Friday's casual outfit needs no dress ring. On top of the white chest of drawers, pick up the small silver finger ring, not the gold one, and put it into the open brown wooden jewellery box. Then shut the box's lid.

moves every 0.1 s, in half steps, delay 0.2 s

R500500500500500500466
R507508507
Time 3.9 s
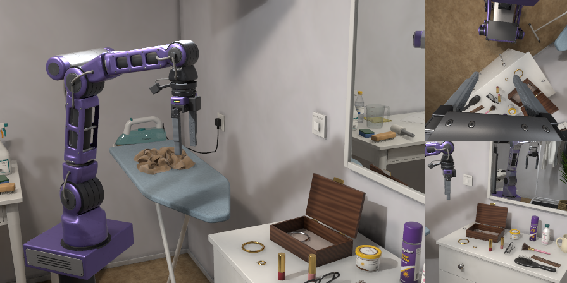C515 R481598602499600500540500592080e407556644

R520518520500502500500
R538532537500506500500
R553546551500508500500
R562554558500510498500
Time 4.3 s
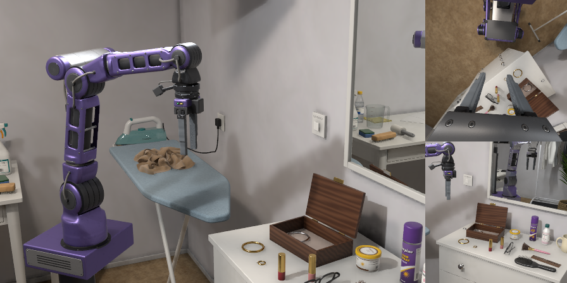C515 R484601605500600500541500591046e407556644

R564556562500510498500
R564558564500510498500
R566558564500510498500
R567556566500512498500
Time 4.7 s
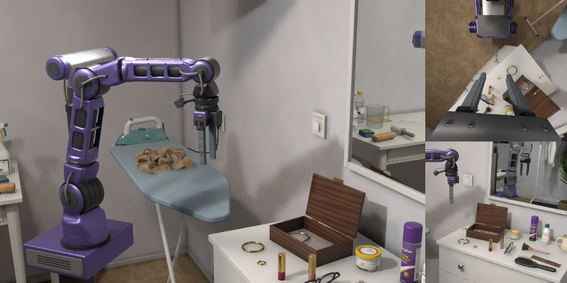C515 R497612618500600500547500588046e412556643

R567558566500512498500
R566558564500510498500
R566558564500510498500
R566556564500510498500
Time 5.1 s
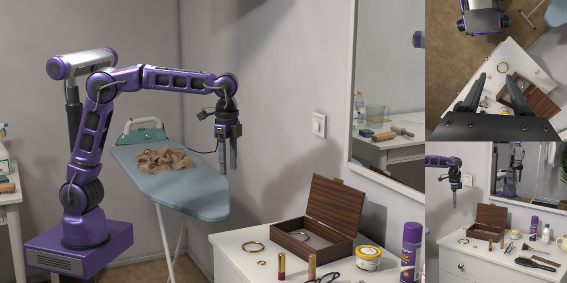C515 R509623630500600499554500584046e422559642

R564556564500510498500
R566558564500512496500
R567560566498512498500
R564558564500510498500
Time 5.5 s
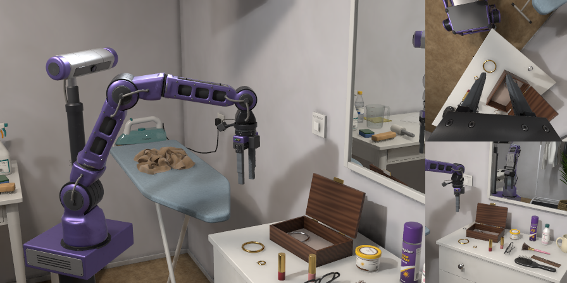C515 R525637646501600499561500579046e435564643

R564562562500510498500
R560566559500510498500
R560570559500508498500
R557574553500506498500
